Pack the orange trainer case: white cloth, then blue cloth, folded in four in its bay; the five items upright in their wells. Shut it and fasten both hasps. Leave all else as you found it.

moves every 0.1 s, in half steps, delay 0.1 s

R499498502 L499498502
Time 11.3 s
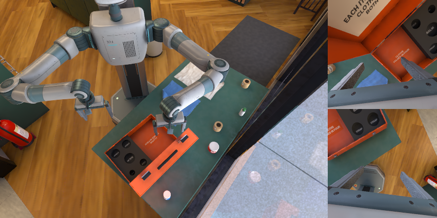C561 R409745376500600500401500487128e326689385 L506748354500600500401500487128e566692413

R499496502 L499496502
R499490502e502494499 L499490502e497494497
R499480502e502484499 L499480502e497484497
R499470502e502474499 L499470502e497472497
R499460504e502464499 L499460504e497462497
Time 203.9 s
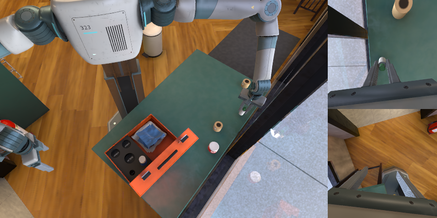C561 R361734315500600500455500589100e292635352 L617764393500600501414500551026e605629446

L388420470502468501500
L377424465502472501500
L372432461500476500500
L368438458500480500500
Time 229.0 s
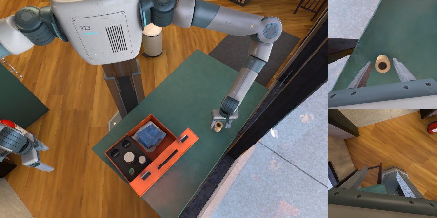C561 R361734315500600500455500589100e291635352 L579771371501600501400501498073e604639420

L499498502500500500492
hold
L499498502500500500492
hold
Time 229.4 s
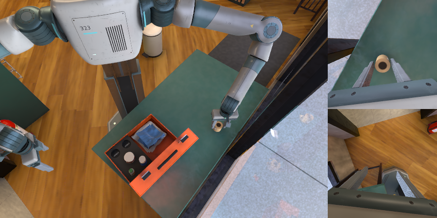C561 R361734315500600500455500589100e291635352 L579771371501600501400501498058e604639420

L500498500500500500492
hold
hold
hold
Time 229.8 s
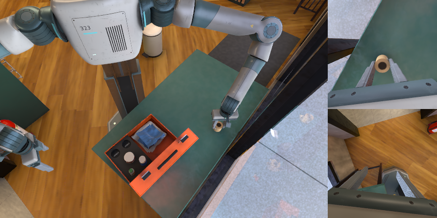C561 R361734315500600500455500589100e291635352 L579771371500600501400501498047e604639420

L499498502500500500492
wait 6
L493486502
L481474501498502499500
L455454498
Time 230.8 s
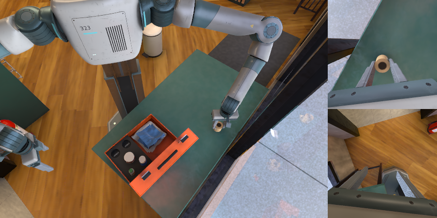C561 R361734315500600500455500589100e291635352 L579770371500600501400500498047e604638420

L426440499498502501500
L396430495e500486485
L378428492499502502500
L366432489
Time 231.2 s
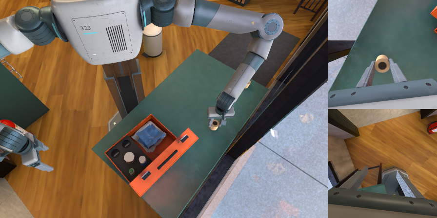C561 R361734315500600500455500589100e291635352 L570763370500600500400500499047e605637421

L360440489500502500500
L357446486
L353454485e472528397
L352460481499502502500e460530379
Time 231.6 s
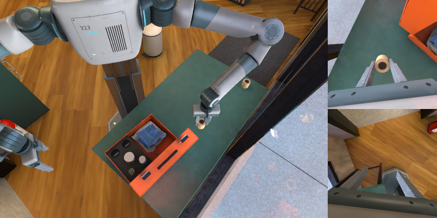C561 R361734315500600500455500589100e292635352 L548753368501600500400501500047e603638412

L352466481e448536370
L351472476e434540360
L352478474500502500500
L350484472
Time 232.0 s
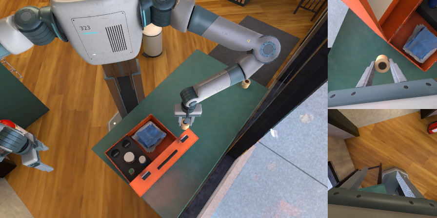C561 R361734315500600500455500589100e292635352 L522747364500600499400500501047e593645387

L351490470
L349496468499502502500e385550367
L352502464e376546375
L353506460499502502500e370540384
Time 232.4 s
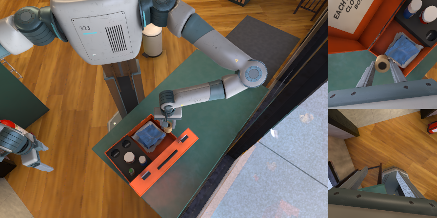C561 R361734315500600500455500589100e291635352 L498745358501600500400501502047e576654365

L354510458
L355514455
L357518453499502502500
L360522450e362534434
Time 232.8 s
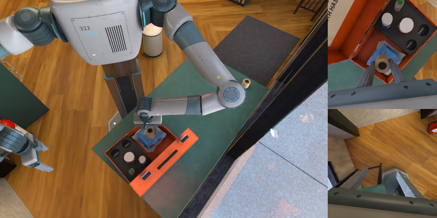C561 R360734315500600500455500589100e291635352 L478747352501600500400501502047e559659353

L363524447499502502500
L364526443499502502500
L367528439
L374528439500502500500e370520467
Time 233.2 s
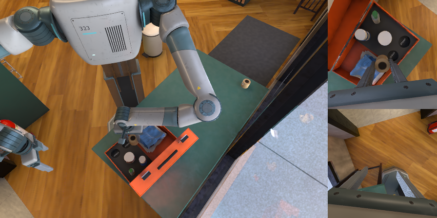C561 R360734315500600500455500589100e291635352 L455751343500600500400500503047e538664343

L386524440500502500500e381514474
L412520451e405508483
L439514465499502502500
L468508481
